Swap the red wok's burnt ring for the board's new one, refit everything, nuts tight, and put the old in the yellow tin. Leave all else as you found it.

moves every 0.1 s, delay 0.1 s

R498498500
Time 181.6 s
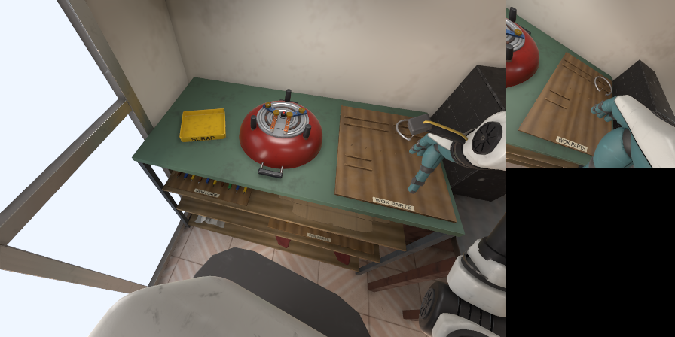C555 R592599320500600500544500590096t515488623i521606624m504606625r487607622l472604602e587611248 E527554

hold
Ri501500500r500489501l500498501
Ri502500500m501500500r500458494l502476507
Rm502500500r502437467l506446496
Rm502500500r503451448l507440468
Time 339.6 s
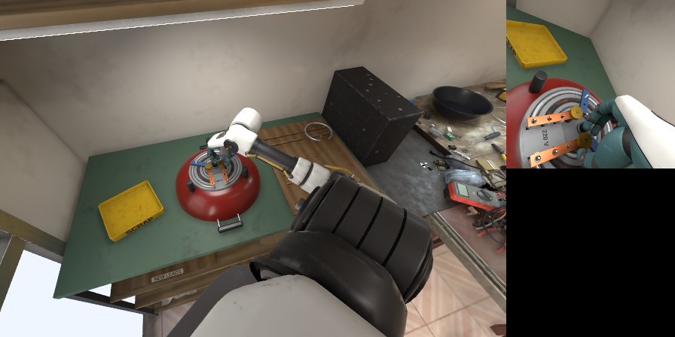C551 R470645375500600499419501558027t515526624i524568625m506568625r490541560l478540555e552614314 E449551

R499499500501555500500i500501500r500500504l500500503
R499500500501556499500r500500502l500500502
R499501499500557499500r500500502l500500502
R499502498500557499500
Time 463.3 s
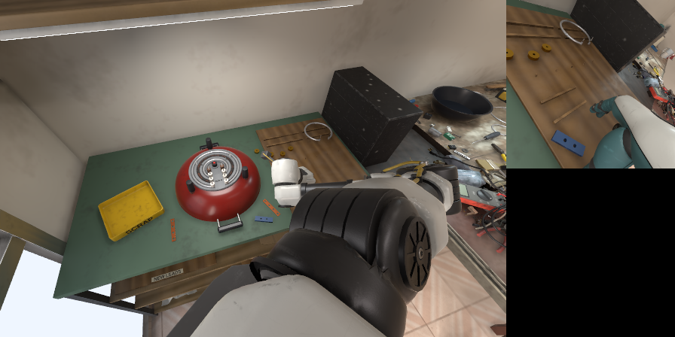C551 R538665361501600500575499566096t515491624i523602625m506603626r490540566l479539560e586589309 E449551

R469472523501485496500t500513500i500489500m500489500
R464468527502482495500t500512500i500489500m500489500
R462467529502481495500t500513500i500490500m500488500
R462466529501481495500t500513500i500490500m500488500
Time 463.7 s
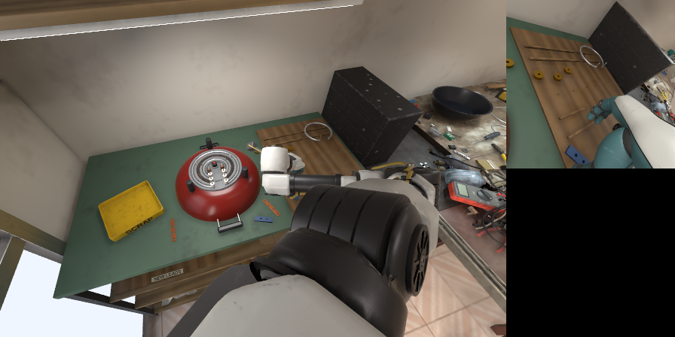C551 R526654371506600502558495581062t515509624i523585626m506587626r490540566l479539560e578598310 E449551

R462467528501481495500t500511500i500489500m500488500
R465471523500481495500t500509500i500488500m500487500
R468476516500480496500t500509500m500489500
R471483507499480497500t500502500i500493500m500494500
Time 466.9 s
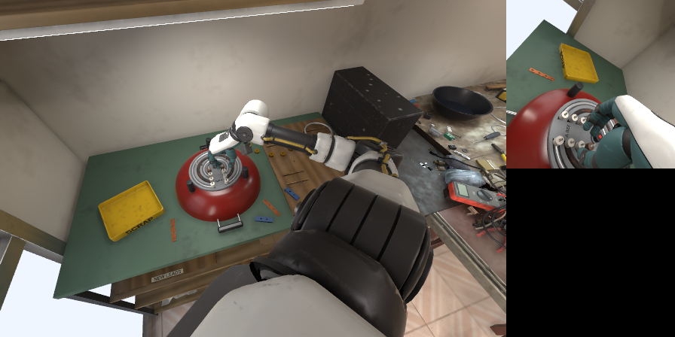C551 R474640365501600501400501495024t515527624i523567625m506566626r490540566l479539560e565595325 E449551

R499516498
R499511499500499500500
hold
R499499499
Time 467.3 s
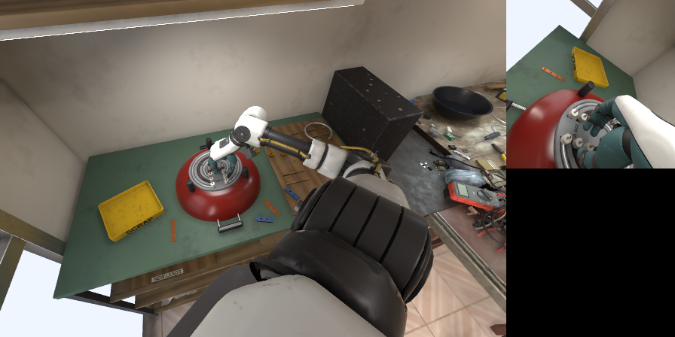C551 R474646364500600500401500489024t515527624i523567625m506566626r490540566l479539560e563599323 E449551

hold
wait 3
R500498499
hold
hold
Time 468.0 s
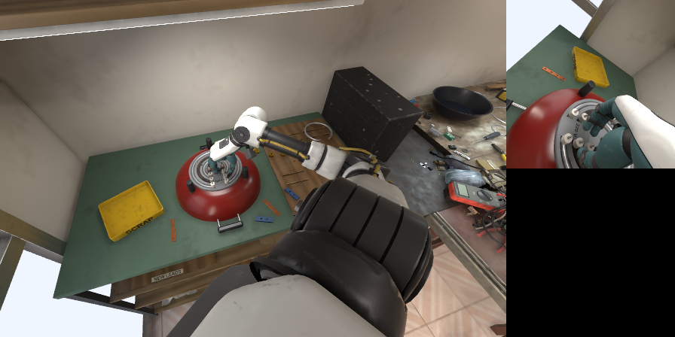C551 R474645364500600500401500489024t515527624i523567625m506566626r490540566l479539560e563599323 E449551

hold
R499504499
R499509498
R500511498
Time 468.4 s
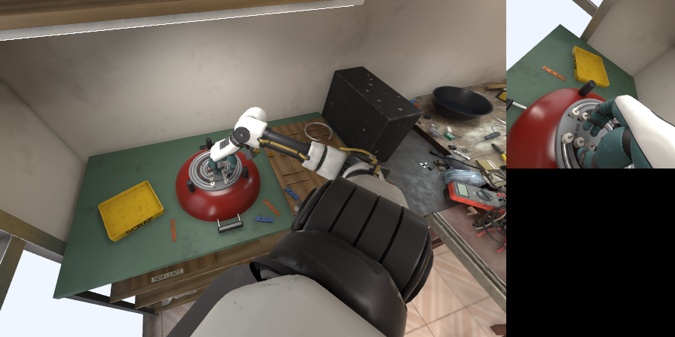C551 R474647364500600500401500489024t515527624i523567625m506566626r490540566l479539560e563600322 E449551

R500511499
R499510500
R499509499
R499505499
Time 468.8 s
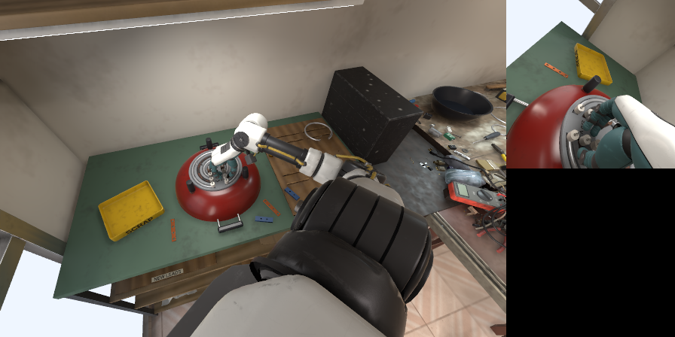C551 R474652364500600500401500489024t515527624i523567625m506566626r490540566l479539560e561604320 E449551

hold
hold
hold
Rt500505500i500490501m500494500
hold
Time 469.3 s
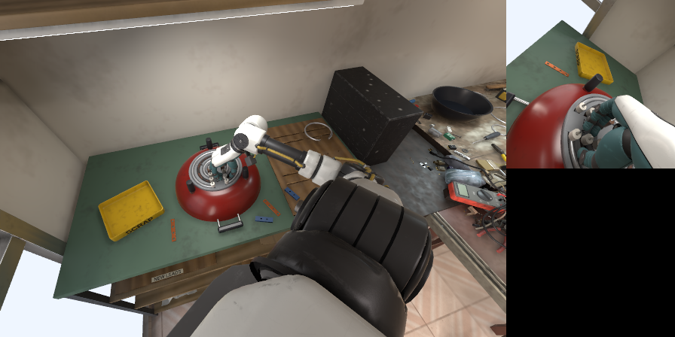C551 R474653364500600500401500489021t515528624i524565626m506565626r490540566l479539560e561605320 E449551

Rt500505500i500494500m500494500
Rt500504500i500497499m500496499
Rt500504500
Rt500501499i500498499
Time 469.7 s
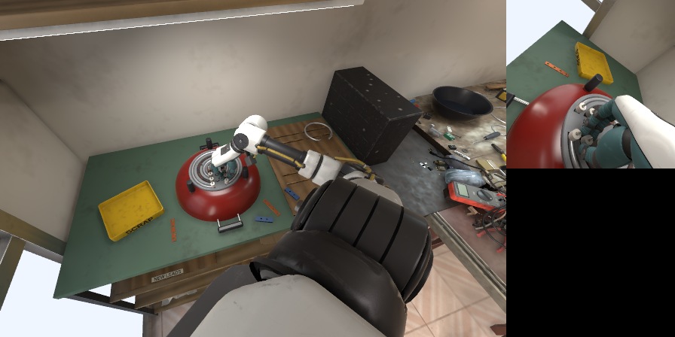C551 R474653364500600500401500489009t515534625i524557625m506559625r490540566l479539560e561605320 E449551

Rt500505498i499496499m500497499r500501498l500500499
Rt501507497i499496499m500495498r500500497l501500497
Rr500500497
Rr500500497l501501497
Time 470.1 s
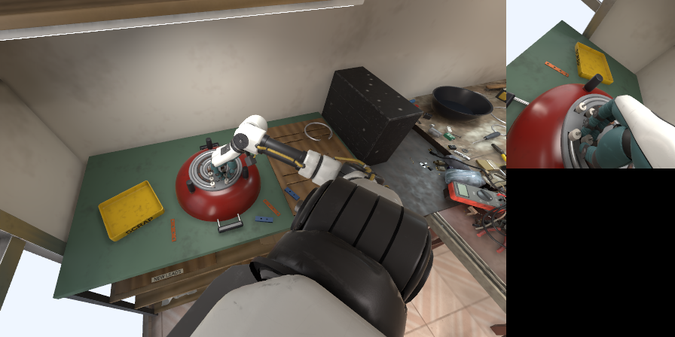C551 R474653364500600500401500489007t515535623i523556625m506558625r490540563l479539557e561605320 E449551

Rr500500497
R500496499t500506499i499496499r500500497l500500498
R500491499r500500497l500500498
R499485499499501500500
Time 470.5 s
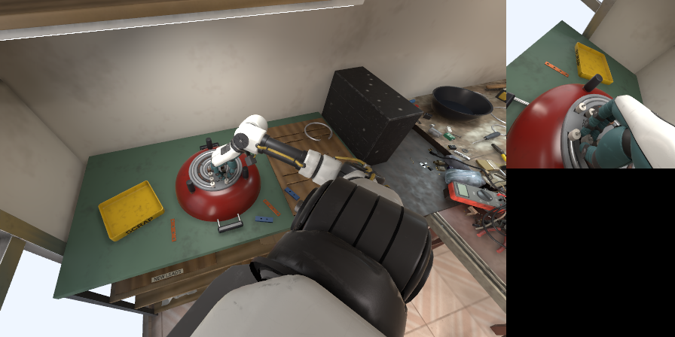C551 R474651364500600500401500489007t515535624i523556625m506557625r490540560l479540554e561603320 E449551

R499481499499505500500r500501497l500501498
R499480499500510500500
R500483499500515500500
R500487499500518500500t501507498i500497499r499501499l500501499
